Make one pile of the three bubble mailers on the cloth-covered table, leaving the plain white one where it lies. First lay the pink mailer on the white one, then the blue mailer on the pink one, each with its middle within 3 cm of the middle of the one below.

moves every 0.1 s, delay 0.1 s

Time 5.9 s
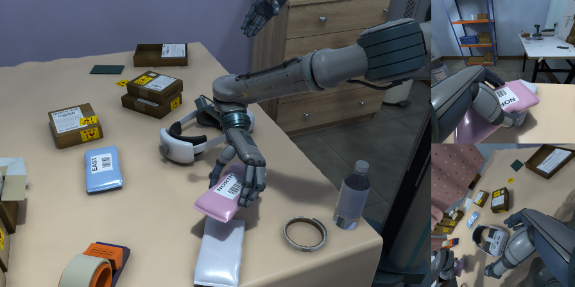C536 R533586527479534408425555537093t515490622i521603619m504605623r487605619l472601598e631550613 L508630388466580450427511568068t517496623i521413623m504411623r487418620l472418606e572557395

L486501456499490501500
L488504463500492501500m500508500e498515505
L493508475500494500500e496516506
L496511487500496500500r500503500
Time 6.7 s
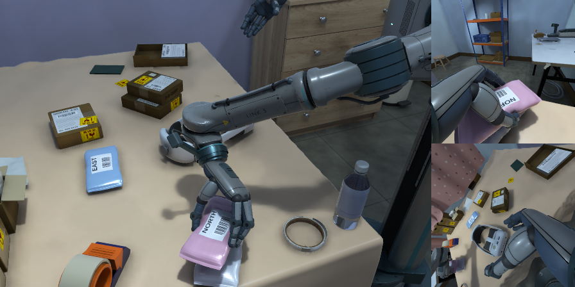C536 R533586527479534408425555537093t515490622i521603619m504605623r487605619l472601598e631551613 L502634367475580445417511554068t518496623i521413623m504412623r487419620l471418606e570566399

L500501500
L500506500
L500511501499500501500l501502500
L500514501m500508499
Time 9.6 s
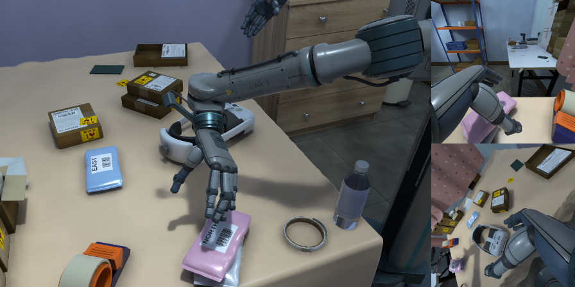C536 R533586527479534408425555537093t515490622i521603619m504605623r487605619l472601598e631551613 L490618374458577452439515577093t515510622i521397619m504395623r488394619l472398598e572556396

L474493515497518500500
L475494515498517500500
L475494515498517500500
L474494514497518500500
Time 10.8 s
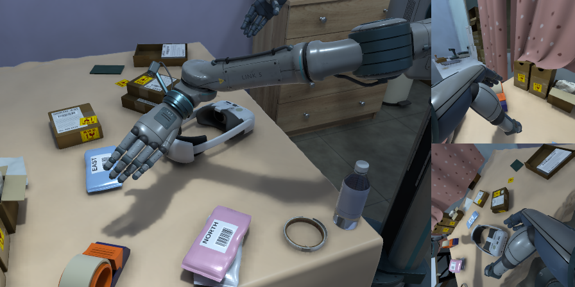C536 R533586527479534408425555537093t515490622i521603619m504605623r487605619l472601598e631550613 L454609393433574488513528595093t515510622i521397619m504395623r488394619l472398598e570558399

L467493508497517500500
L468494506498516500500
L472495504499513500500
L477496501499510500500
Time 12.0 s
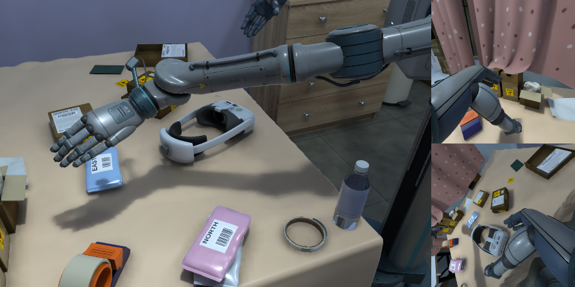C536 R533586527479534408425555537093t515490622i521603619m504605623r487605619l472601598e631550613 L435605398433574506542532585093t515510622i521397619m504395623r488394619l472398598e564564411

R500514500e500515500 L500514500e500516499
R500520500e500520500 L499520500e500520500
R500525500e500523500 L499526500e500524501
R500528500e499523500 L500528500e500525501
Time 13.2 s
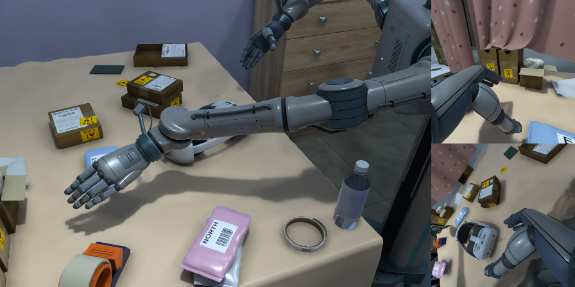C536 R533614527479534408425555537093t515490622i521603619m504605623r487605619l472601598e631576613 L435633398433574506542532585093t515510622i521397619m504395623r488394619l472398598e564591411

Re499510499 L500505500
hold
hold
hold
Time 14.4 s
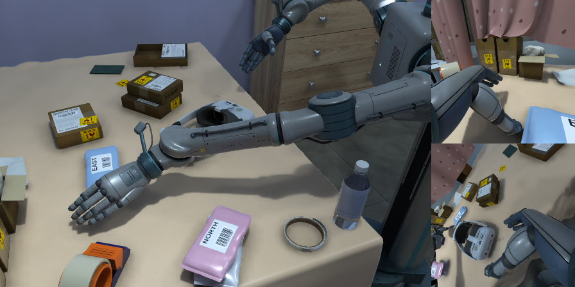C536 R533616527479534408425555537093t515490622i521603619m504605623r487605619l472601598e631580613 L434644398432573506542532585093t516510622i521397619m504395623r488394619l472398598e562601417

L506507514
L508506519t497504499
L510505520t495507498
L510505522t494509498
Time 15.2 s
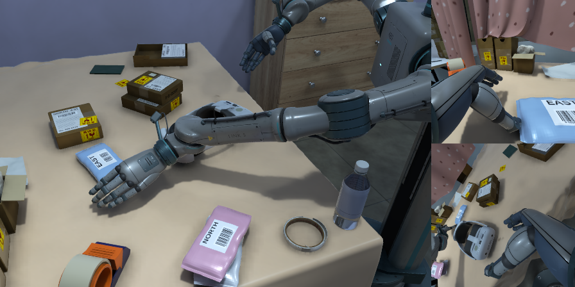C536 R533616527479534408425555537093t515490622i521603619m504605623r487605619l472601598e631580613 L441645412432573506541532585093t519506623i521397619m504395623r488394619l472398598e565596409

L499485501499501499500t491511496
L499476500501504499500t494507497
L500472503504509500500t502497501
L499478508506513500500t505493502
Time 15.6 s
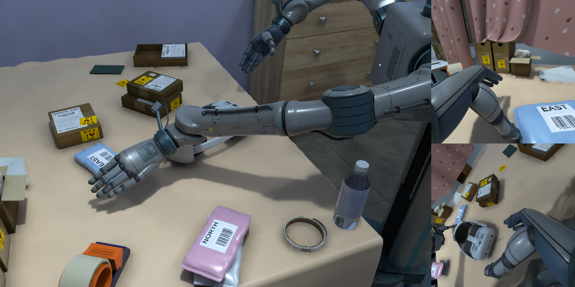C536 R533616527479534408425555537093t515490622i521603619m504605623r487605619l472601598e631580613 L441637414433574510546530584093t509518619i521397619m504395623r488394619l472398598e566592406

L497487512507515499500t505493502
L495494516508515499500
L494498516508515499500
L495500515507515499500
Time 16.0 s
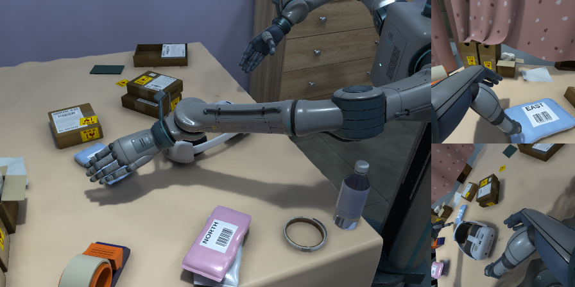C536 R533616527479534408425555537093t515490622i521603619m504605623r487605619l472601598e631580613 L440632420438572532563521574093t514510622i521397619m504395623r488394619l472398598e568590401

L495500514506513499500e499506503
L495501512505509500500e497508505
L496501509504506500500
L498500504502504500500
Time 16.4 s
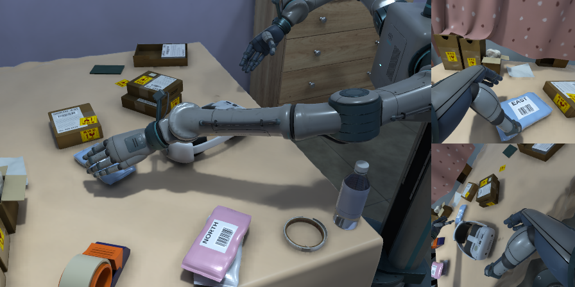C536 R533616527479534408425555537093t515490622i521603619m504605623r487605619l472601598e631581613 L438633426446569548575515564093t514510622i521397619m504395623r488394619l472398598e567592403

hold
L500500500
hold
L500501501499499499500
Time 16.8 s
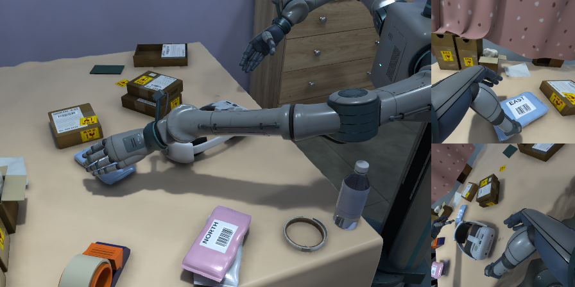C536 R533616527479534408425555537093t515490622i521603619m504605623r487605619l472601598e631581613 L438632427447568550577514562093t514510622i521397619m504395623r488394619l472398598e567593403

L499508505497497496500
L497515510495496494500
L494520511495496494500
L492523509496496495500
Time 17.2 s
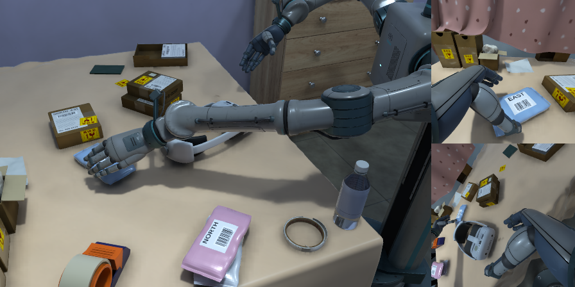C536 R533616527479534408425555537093t515490622i521603619m504605623r487605619l472601598e631581613 L437637430449574544575513565093t514510622i521397619m504395623r488394619l472398598e565593407

L492523508
L493521507
L494516505
L495512504
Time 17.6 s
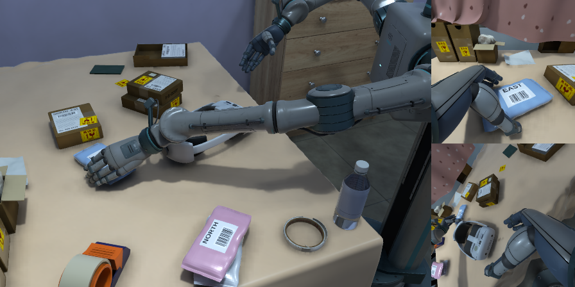C536 R533616527479534408425555537093t515490622i521603619m504605623r487605619l472601598e631581613 L434647433451577541574511566093t514510622i521397619m504395623r488394619l472398598e561598419

L498506502
hold
hold
hold
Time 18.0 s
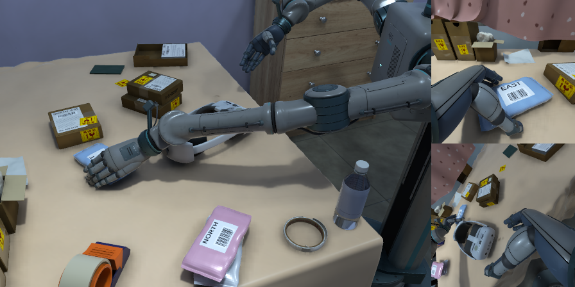C536 R533616527479534408425555537093t515490622i521603619m504605623r487605619l472601598e631581613 L433648433451577542574511566093t517511622i521397619m504395623r488394619l472398598e561601423

Lt497492501i500505502m500506500r499507500l500504503
Lt498486500i500511503m500512500r499513500l500509505
Li500511503m500511500r500513500
Lt497488500i500510502m500511500r500514501l500509504
Lt498488500i500510501m500511500r499515501l500510504
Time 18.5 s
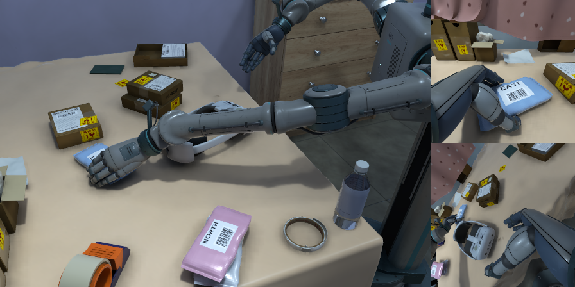C536 R533616527479534408425555537093t515490622i521603619m504605623r487605619l472601598e631581613 L433648434451577541574512566080t517500622i521406622m504405623r488401618l472405602e561601423

Li500507501m500507500r499509501l500506502
Lt498491500i500502500m500501499r499508501
Lt499484500i499506501m500503500r499508501l501501500
L500503501t499479499i499509501m500505500
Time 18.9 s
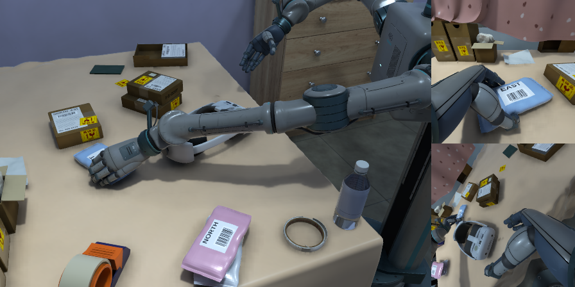C536 R533616527479534408425555537093t515490622i521603619m504605623r487605619l472601598e631581613 L433648433450577541574513566073t517498622i521411623m504410623r489407619l472412605e560601424

L500494501l501502501
L501482501501499499500
L504468498500494500500m500506500
L510460495500489500500t499482499
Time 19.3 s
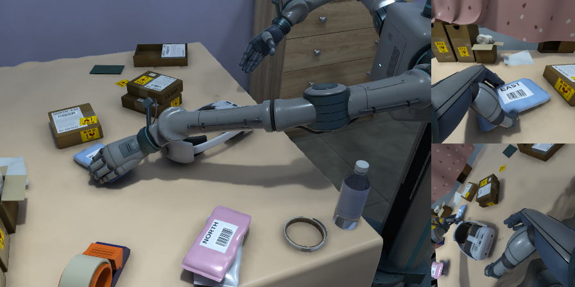C536 R533617527479534408425555537093t515490622i521603619m504605623r487605619l472601598e631581613 L433644434451577541573512567069t517494622i520412623m503409623r488413620l472412605e561598422

L517462489500485500500i500509501r500503500l500502501
L523472484500482500500t499481498m501506499
L526481482500481500500l500502501
L527487481500481500500e510482482
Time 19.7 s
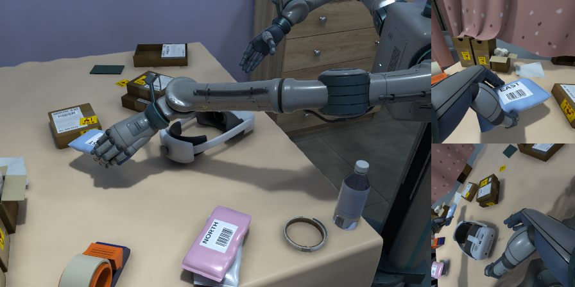C536 R533616527479534408425555537093t515490622i521603619m504605623r487605619l472601598e631581613 L439629429443577529557513581068t517494622i520412623m503410623r488413620l472413605e564584411

L528492481500481500500m500506500r500503500l501502501
L527494481500480499500i501509501
L526495481500480499500
L526496482500481500500
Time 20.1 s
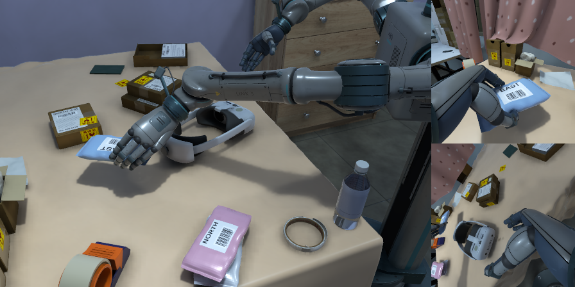C536 R533616527479534408425555537093t515490622i521603619m504605623r487605619l472601598e631580613 L451625420436576511531512594067t517494622i520413623m503410623r488414620l472413605e568576405

L526496481500481500500
L525496481500480499500
L524496482500480499500
L524496483499480499500
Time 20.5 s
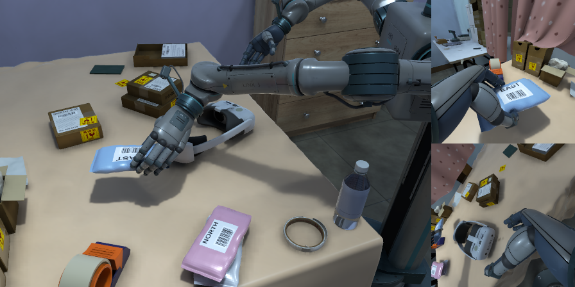C536 R533616527479534408425555537093t515490622i521603619m504605623r487605619l472601598e631580613 L462623411436576493503512599067t517494622i520413623m503411623r488414620l472414605e570571404

L524496482499481500500
L524496482500481500500
L525496482500480499500
L524495482500480499500
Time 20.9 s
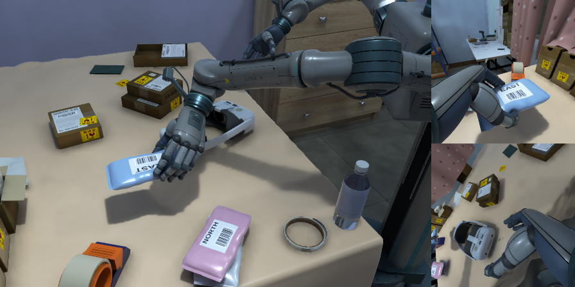C536 R533616527479534408425555537093t515490622i521603619m504605623r487605619l472601598e631580613 L473621403440576475475512596067t518494622i520413623m504411623r488414620l472414605e571567405

L525495481500480500500
L525495481500480500500
L525496481499480499500
L525495480499480499500
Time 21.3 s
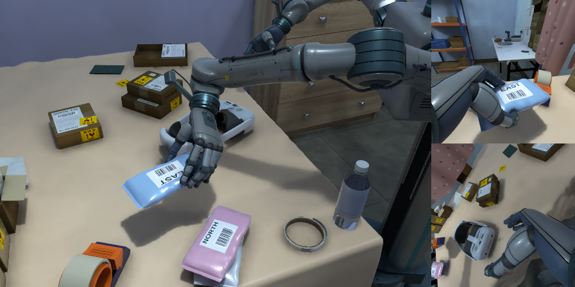C536 R533616527479534408425555537093t515490622i521603619m504605623r487605619l472601598e631580613 L484619394450576458447512584067t518494622i520413623m504411623r488414620l472414605e571564406

L527496479500481500500
L528497478500481500500
L527500478500482500500
L524505481500483500500
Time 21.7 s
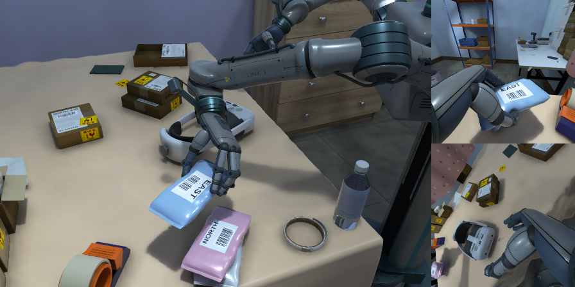C536 R533616527479534408425555537093t515490622i521603619m504605623r487605619l472601598e631580613 L497617385464576446425512566067t518494622i520413623m504411623r488414620l472414605e573562405

L516510487499487500500
L507513494499491500500
L502509498
hold
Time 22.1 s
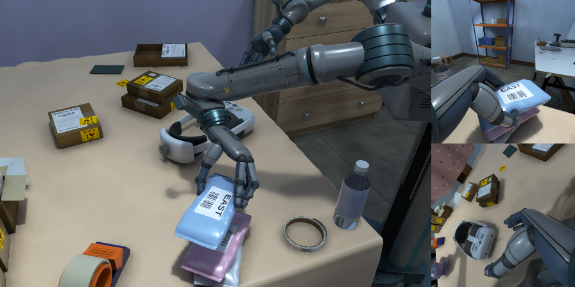C536 R533616527479534408425555537093t515490622i521603619m504605623r487605619l472601598e631580613 L504621379476576439414512549067t518494622i520413623m504411623r488414620l472414605e573563404

hold
hold
L500509500
L500518500501500499500
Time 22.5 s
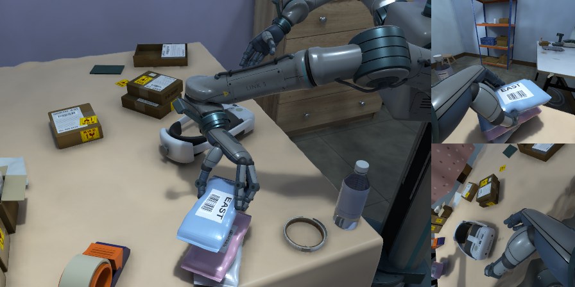C536 R533616527479534408425555537093t515490622i521603619m504605623r487605619l472601598e631580613 L505622379476576439413512549067t518494622i520413623m504411623r488414620l472414605e572564405

L500523499e496516496
L500522499
L501519499
L501514500501500500500
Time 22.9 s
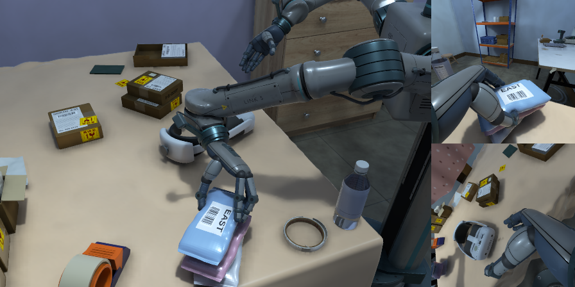C536 R533616527479534408425555537093t515490622i521603619m504605623r487605619l472601598e631581613 L505631378477577440413512548067t518494622i520413623m504411623r488414620l472414605e571570403

R500500500 L500507500
L500502500
hold
hold
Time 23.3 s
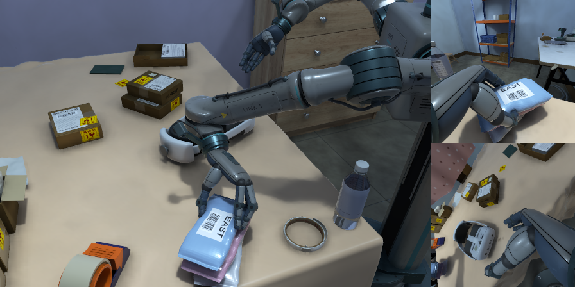C536 R533616527479534408425555537093t515490622i521603619m504605623r487605619l472601598e631580613 L505635378477577440413512548067t518494622i520413623m504411623r488414620l472414605e570572403

hold
Lt498489500i500502500m500501500r500498501l500498499
Lt497504501i501491498m500492500r500488501l500490496
Lt497514500i501485496m500486500r500485500
Lt498515499i501486496m500486499r500488500l500488494
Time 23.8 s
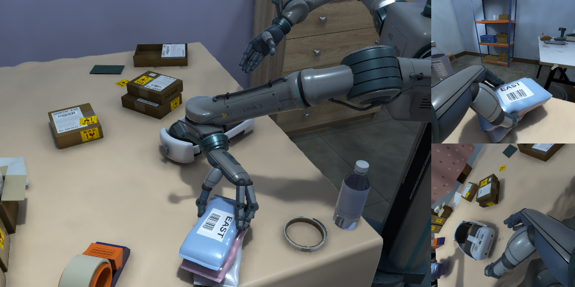C536 R533616527479534408425555537093t515490622i521603619m504605623r487605619l472601598e631580613 L505635378477577440413512549077t516498623i521407622m504405623r488406621l472407603e570572403

hold
Lt500504499i500497499m500497500r500496499
Lr500497499
L500498500
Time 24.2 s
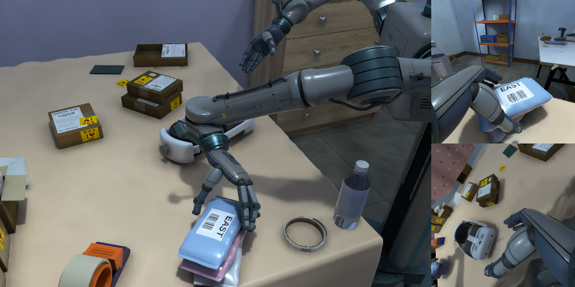C536 R533616527479534408425555537093t515490622i521603619m504605623r487605619l472601598e631580613 L505635378477577440413512548093t515510622i521396619m504394623r488396620l472398598e570572403

L500488500
L501476502
L504464507
L508457512
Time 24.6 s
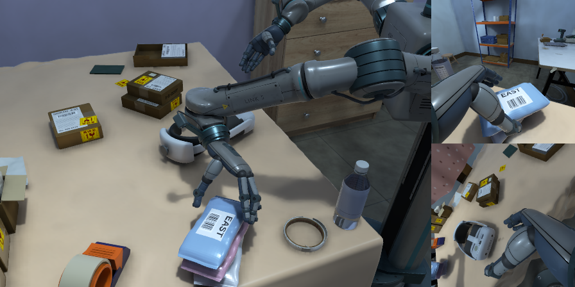C536 R533616527479534408425555537093t515490622i521603619m504605623r487605619l472601598e631580613 L505628379477577441413512549093t515510622i521396619m504395623r488395619l472398598e571569403

L516460522
L522468531
L524477534
L524484533e511474514
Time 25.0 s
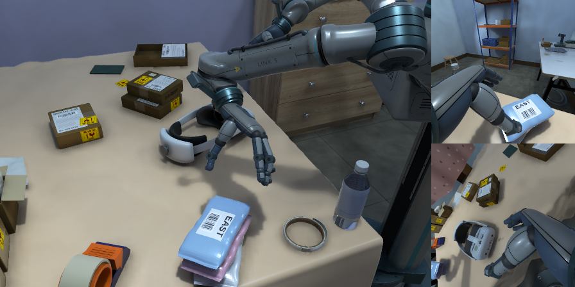C536 R533616527479534408425555537093t515490622i521603619m504605623r487605619l472601598e631580613 L513612390477577441414512549093t515510622i521396619m504395623r488395619l472398598e577555405

L519490526e508479515
L514493519e505486511
L507497509
L502500502500499500500
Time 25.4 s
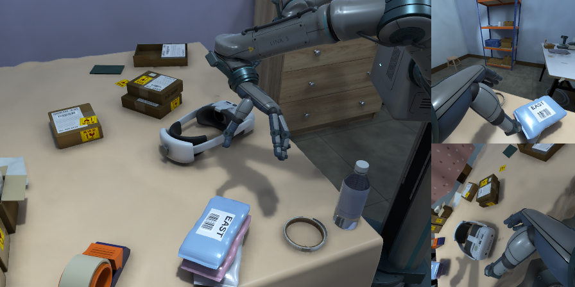C536 R533616527479534408425555537093t515490622i521603619m504605623r487605619l472601598e631580613 L520607400477577440414512549093t515510622i521396619m504395623r488395619l472398598e581546410

hold
hold
hold
hold
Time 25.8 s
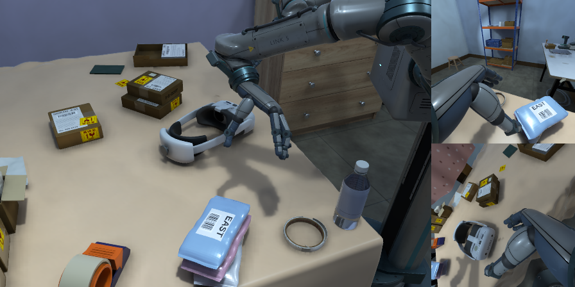C536 R533616527479534408425555537093t515490622i521603619m504605623r487605619l472601598e631580613 L520607400477577440413512548093t515510622i521396619m504395623r488395619l472398598e581546410

hold
hold
hold
hold
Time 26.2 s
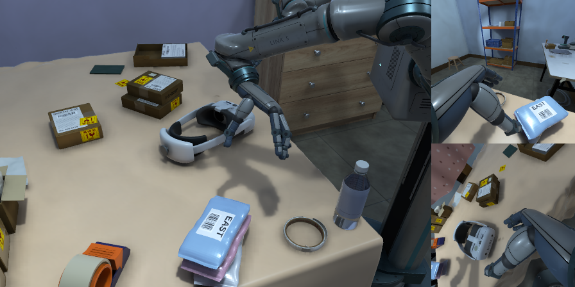C536 R533616527479534408425555537093t515490622i521603619m504605623r487605619l472601598e631580613 L520607400477577440413512548093t515510622i521396619m504395623r488395619l472398598e581546410

hold
hold
hold
hold
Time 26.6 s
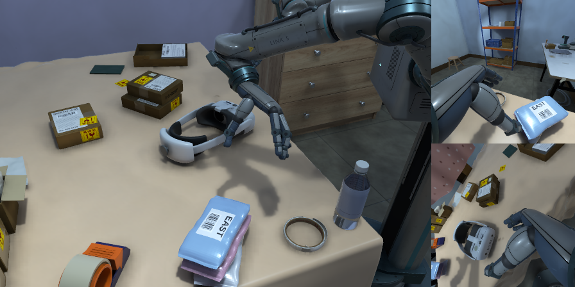C536 R533616527479534408425555537093t515490622i521603619m504605623r487605619l472601598e631580613 L520607400477577440413512548093t515510622i521396619m504395623r488395619l472398598e581546410

done
